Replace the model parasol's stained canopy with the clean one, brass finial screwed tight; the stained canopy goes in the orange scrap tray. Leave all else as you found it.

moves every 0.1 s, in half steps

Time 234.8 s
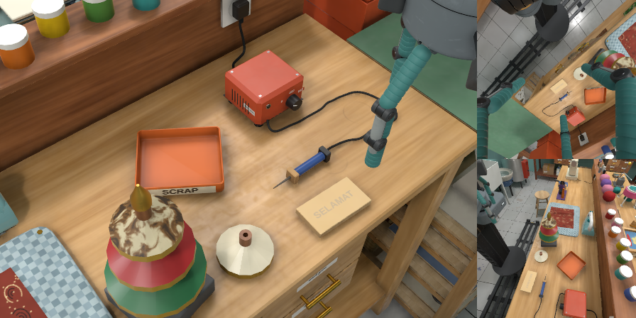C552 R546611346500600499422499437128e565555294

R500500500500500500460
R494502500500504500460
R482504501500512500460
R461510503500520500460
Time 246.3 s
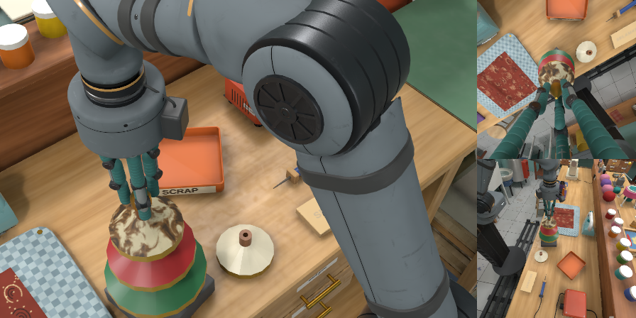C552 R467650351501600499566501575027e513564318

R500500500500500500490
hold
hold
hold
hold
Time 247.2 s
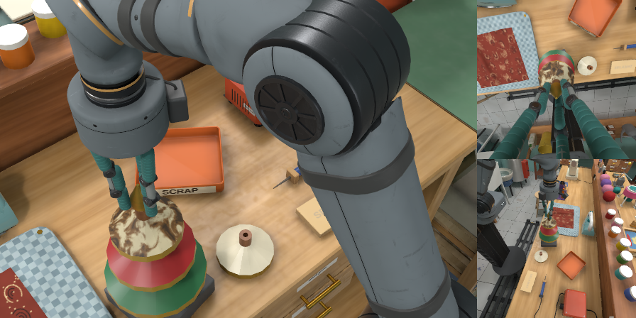C552 R467650351501600499518501598026e513564318

R500500500498392501500
R500500500498392501500
R500500500499392502500
R500500500499392502500
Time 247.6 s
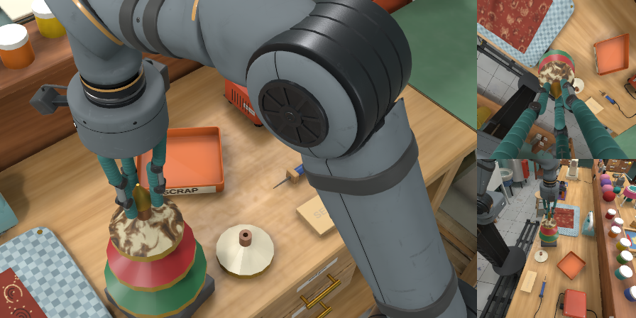C552 R467650351501600499441501581026e514565318

R500498500498392501500
R500498500500392500500
R500498500498392501500
R500498500498390501500
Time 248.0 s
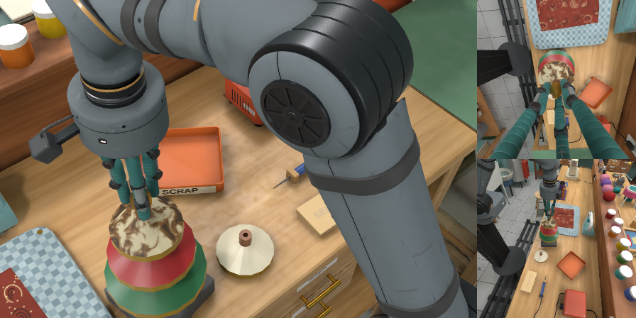C552 R467650351501600499401501513026e514565318

R500498500500390500500
R500498500500392500500
R500498500500392500500
R500498500500392500500
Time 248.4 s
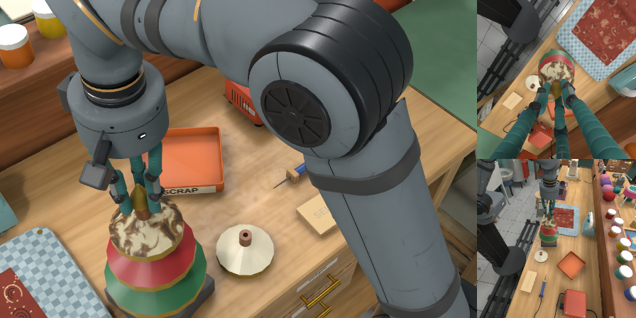C552 R467650351501600499423500436026e514565318

R501498502500392500500
R501498502498392501500
R501498502498390501500
R500498500501390502500
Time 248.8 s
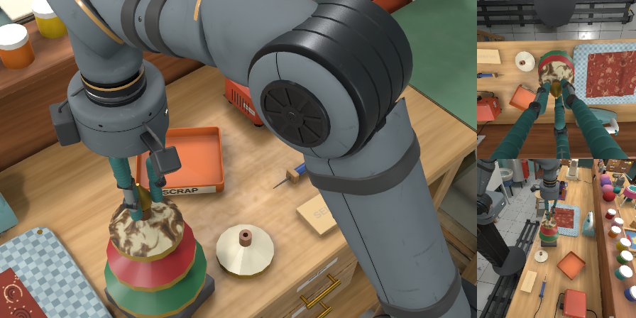C552 R467650351501600498494498400026e514566319

R500498500501392502500e505506503
R500498500501392502500
R500498500501392502500
R500498500500392500500
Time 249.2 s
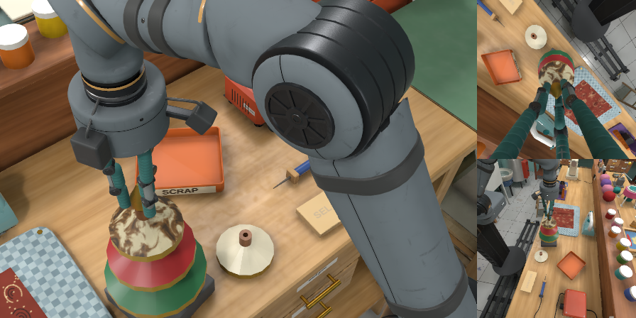C552 R467650351501600498568498427026e515566319

R500498500501392502500
R500498500501392502500
R500498500501390502500
R500498500501398502510
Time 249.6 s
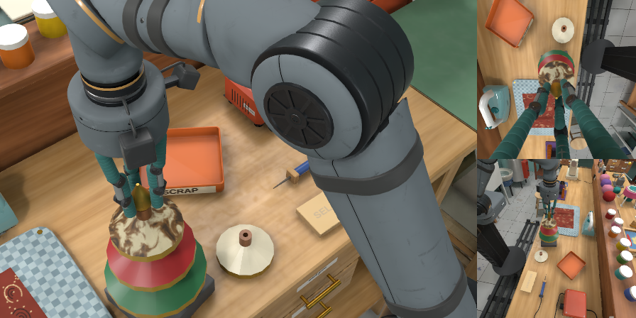C552 R467650351501600499600499500026e515566319

R500498500501436502500
hold
R500502500500498500500
hold
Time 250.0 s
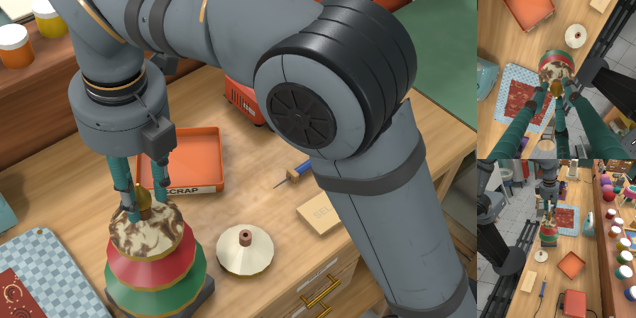C552 R467650351500600499596500528037e515566319

hold
hold
hold
R500500500500546500500
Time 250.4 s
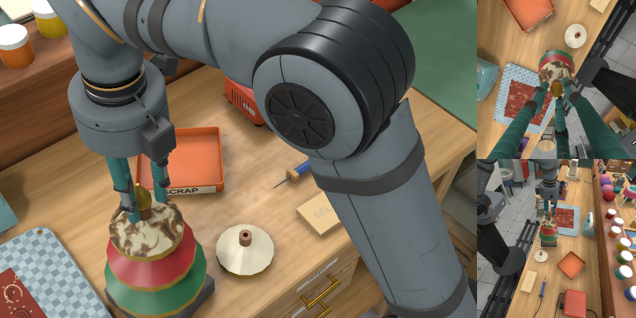C552 R467650351500600499597500524037e515566319

R500500500500590500500
R500500500500608500500
R500500500500608500500e501504504
R500500500499608498500
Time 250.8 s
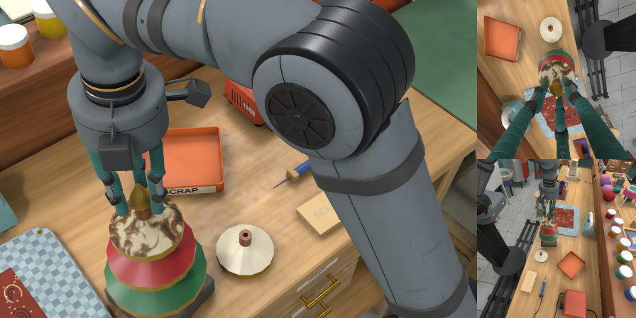C552 R467650351501600499585499447037e515566319

R502500501500610500500
R500500500500610500500
R499500498500608500500
R500500500500608500500
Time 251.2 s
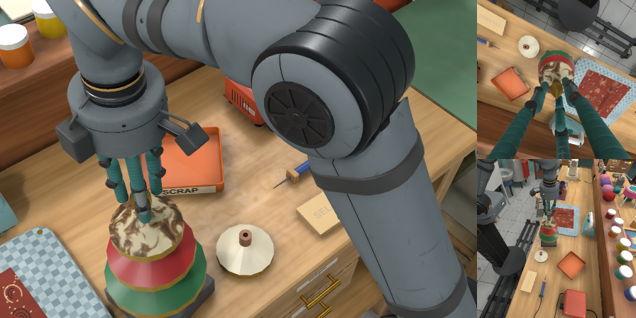C552 R467650351501600499519499402037e515566319

R500500500500608500500
R500500500500608500500
R500500500500608500500
R500500500500610500500e501504504
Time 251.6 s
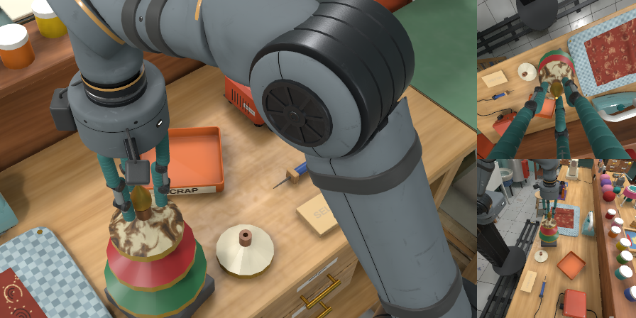C552 R467650351501600499442499419037e514565318

R500500500500610500500
R501500502500608500500
R500498500500608500500
R498500501500608500500
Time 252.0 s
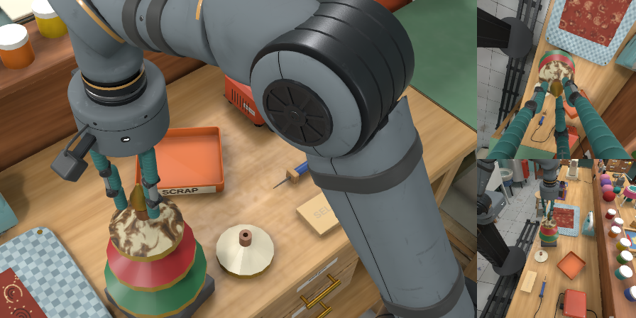C552 R467650351501600499401500487037e514565319

R500500500500608500500
R500500500500608500500
R500500500500610500500
R500500500500610500500
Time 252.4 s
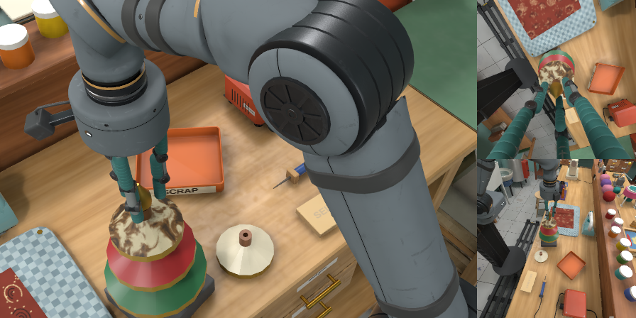C552 R467650351500600498423501564037e514565318

R499500498500608500500
R500500500499608498500e500502500
R500500500499608498500
R500500500500608500500
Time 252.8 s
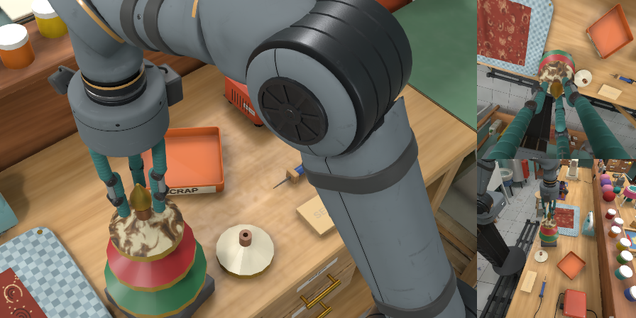C552 R467650351500600498494502600037e514565318

R500500500502608499500
R499500498499608498500
R500500500499602498500
R500500500500564500500
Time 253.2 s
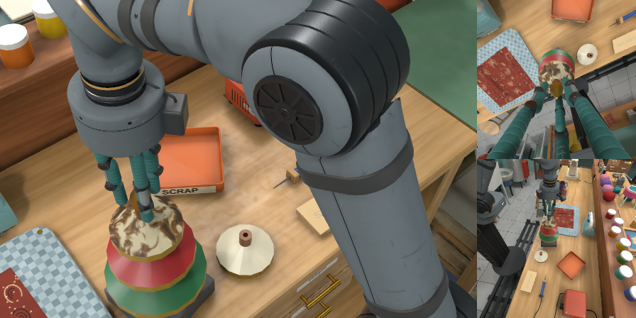C552 R467650351501600498564501577037e513564318

hold
R500498500500504500500
R500500500500500500482
hold
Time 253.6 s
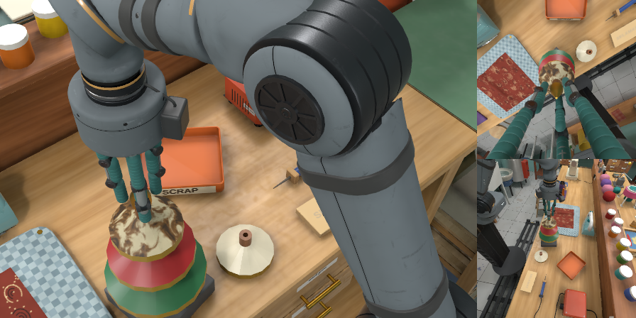C552 R467650351500600499567501574035e513564317

hold
hold
hold
hold
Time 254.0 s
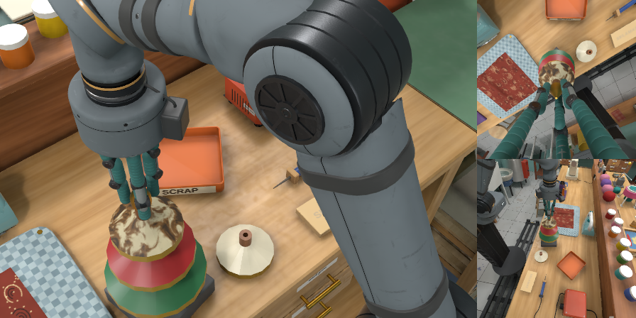C552 R467650351500600499567501574027e513564317

hold
hold
R500498500500454500500
R500498500500410500500e506506505
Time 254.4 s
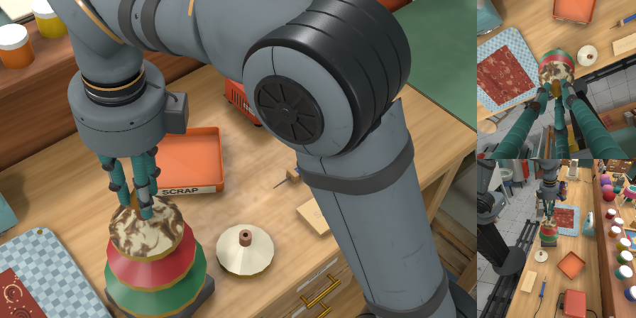C552 R467650351501600499548501588027e513564317

R500498500500394500500
R500498500501392502500
R500498500501390502500
R500498500498390501500
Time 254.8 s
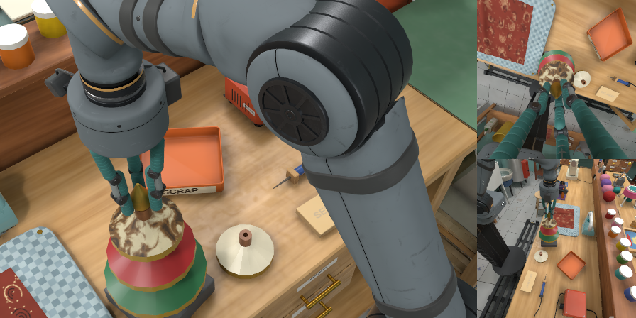C552 R467650351501600499469501595027e514565318

R500498500498392501500
R500498500499392502500
R500498500499392502500
R500498500501392502500
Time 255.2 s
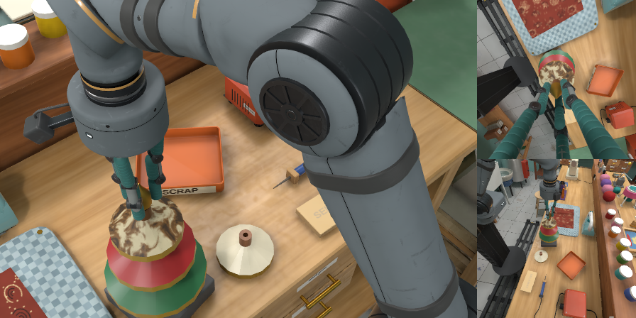C552 R467650351501600499410501543027e514565318

R500498500500392500500
R500498500500392500500
R500498500500390500500
R500498500500390500500
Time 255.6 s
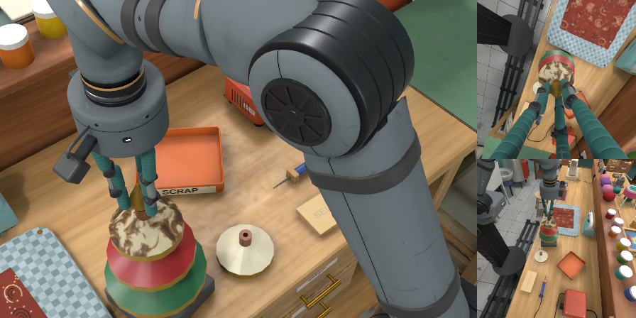C552 R467650351500600499407500463027e514565318

R500498500500392500500e504510505
R500498500500392500500
R500498500500390500500
R500498500500392500500
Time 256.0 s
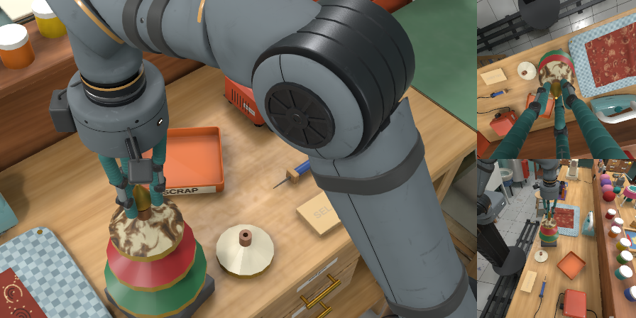C552 R467650351501600499463499407027e515566319

R500498500500392500500
R501498502500392500500
R501498502500390500500
R501498502500390500500
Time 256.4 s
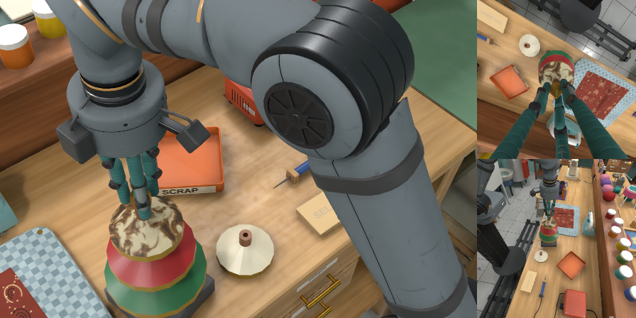C552 R467650351501600499543499410027e515566319

R500498500498392501500
R500498500498392501500
R500498500501392502500
R500498500501392502500
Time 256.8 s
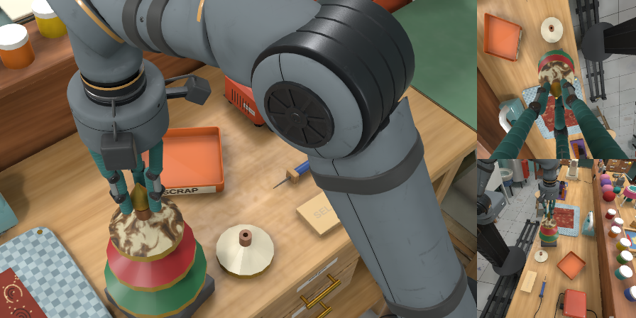C552 R467650351501600499595499469027e515566319

R500498500501392502500
R500498500500398500510
R500498500500436500509
hold
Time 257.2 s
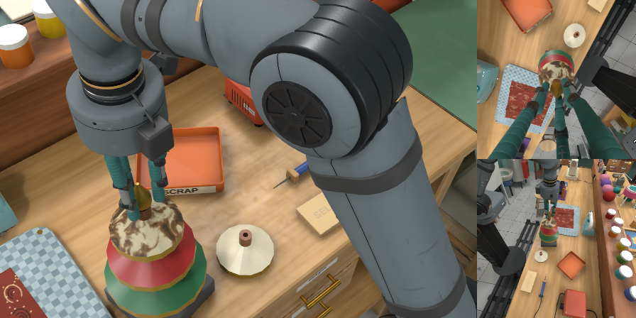C552 R467649351501600499596499527035e514566319

R500500500501496502500
hold
hold
R500500500499546498500
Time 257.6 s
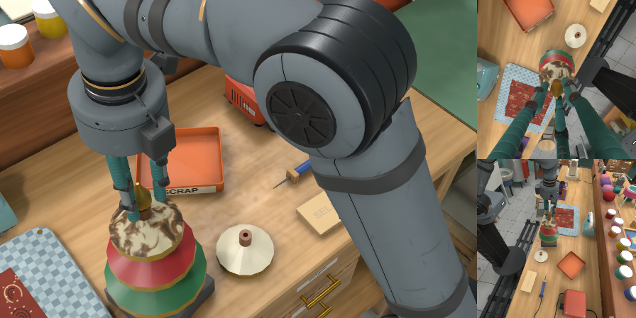C552 R467649351500600499597500524036e515566319

R500500500499592498500e499508504
R500502500500610500500
R502500501500610500500
R500500500500608500500
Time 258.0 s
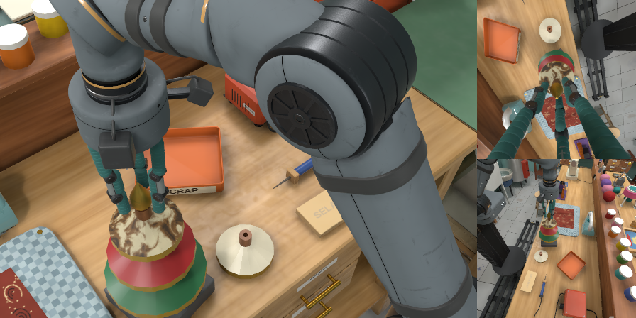C552 R467649351501600499584499446036e515567319

R498500499500608500500
R500500500500610500500
R500500500500610500500
R500500500500608500500
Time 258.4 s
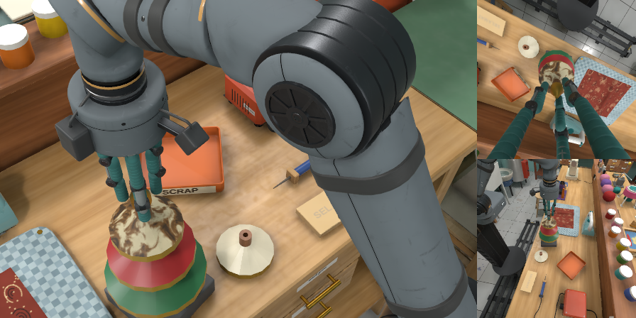C552 R467650351500600499518499402036e515566319

R500500500500608500500
R500500500500608500500
R500500500500608500500
R500500500500610500500
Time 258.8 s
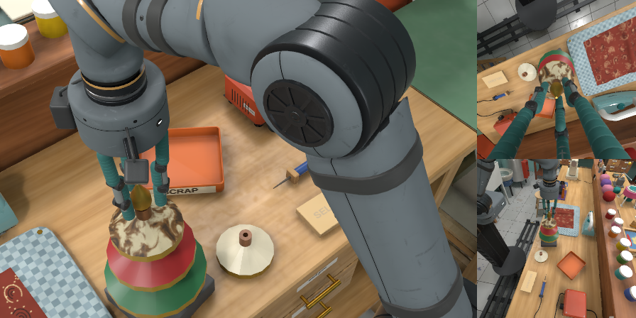C552 R467650351500600499449499414036e514565318

R500500500499610498500e501504502
R500500500499608498500
R501502502500608500500
R500502500500608500500
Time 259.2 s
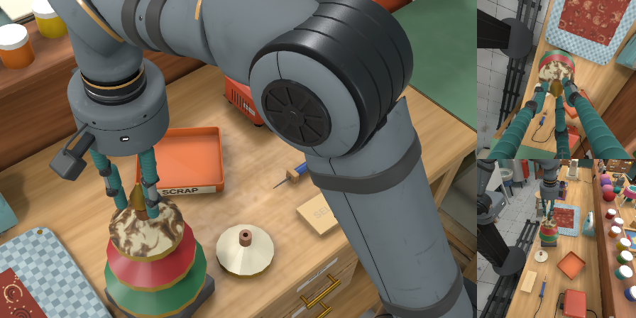C552 R467650351501600498401500489036e514566319

R499500498500608500500
R499500498500608500500
R500500500502610499500
R501500502502610499500
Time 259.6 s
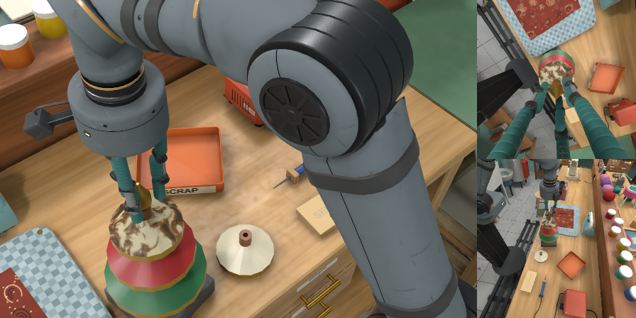C552 R467650351500600499424501565036e514565318

R500500500500608500500e502502501
R500500500500608500500
R502500499500608500500
R500500500500608500500
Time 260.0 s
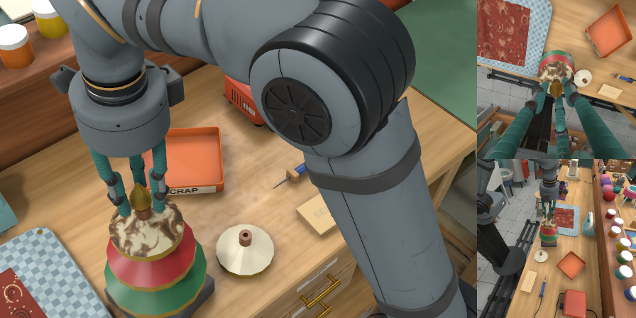C552 R467650351500600499495501600036e514565318

R500500500499610498500
R500500500499610498500
R500500500500602500500
R500500500500562500500
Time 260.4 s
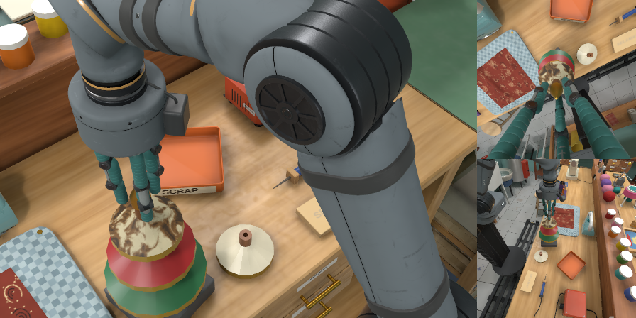C552 R467650351500600499565501576036e513564318

R500500500500522500500
hold
R500500500500500500483
hold
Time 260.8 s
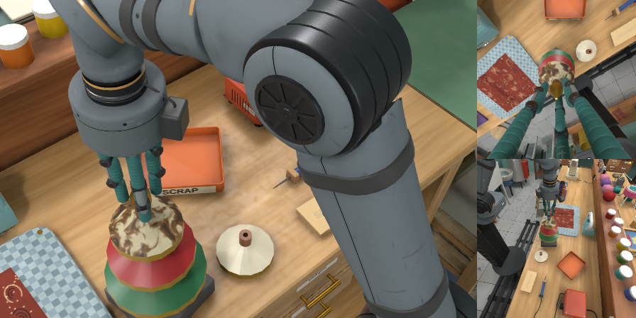C552 R467650351500600498568501573033e513564318

hold
hold
hold
hold
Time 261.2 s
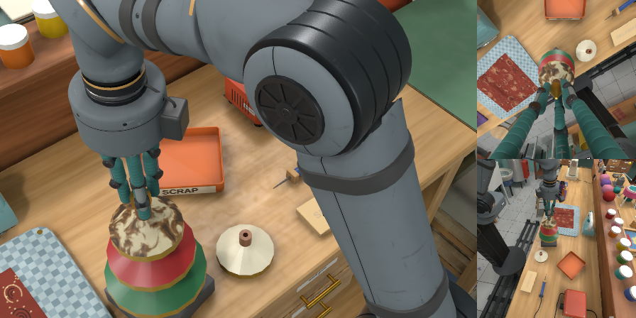C552 R467650351500600498568501573027e513564318

R500500500
hold
R500500500500500500490
hold
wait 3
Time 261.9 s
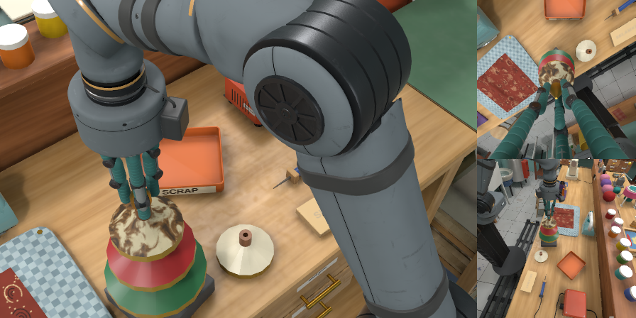C552 R467650351500600499568501573026e513564317

R500500500500454500500
R500500500500408500500
R500500500501392502500e506506505
R500500500501392502500
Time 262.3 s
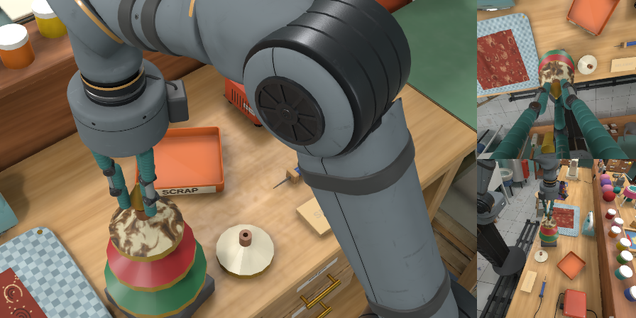C552 R467650351501600499521501598026e514564318

R500500500501390502500
R500500500500390500500
R500500500498392501500
R500500500499392502500
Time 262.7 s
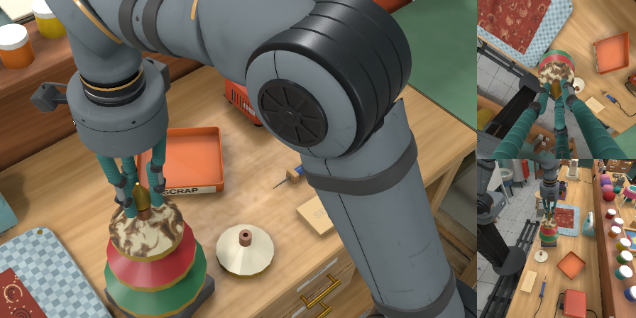C552 R467650351501600499443501582026e514565318

R500500500499392502500
R500500500498392501500
R500500500500390500500
R500500500500390500500
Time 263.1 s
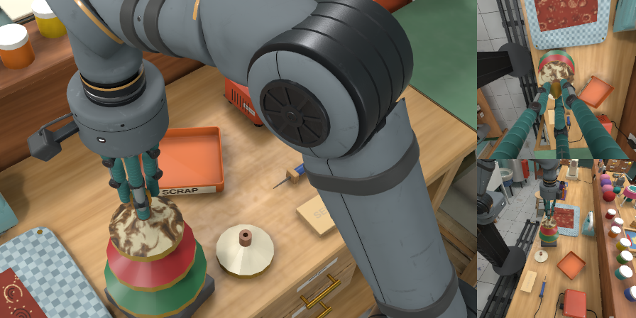C552 R467650351501600499401501514026e514565318

R500500500498392501500
R500500500498392501500
R500500500500390500500
R500500500500390500500
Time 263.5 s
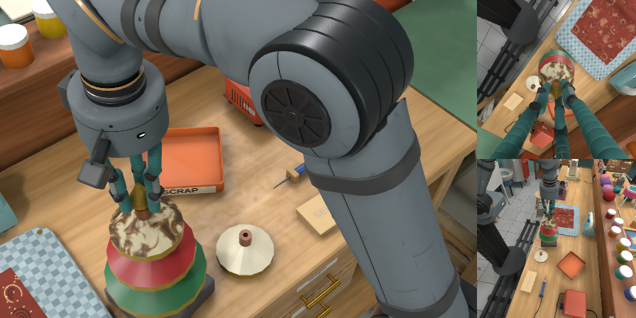C552 R467650351501600499422500438026e514565318

R500500500500392500500e504508505
R501500502500392500500
R501500502498390501500
R501500502500390500500
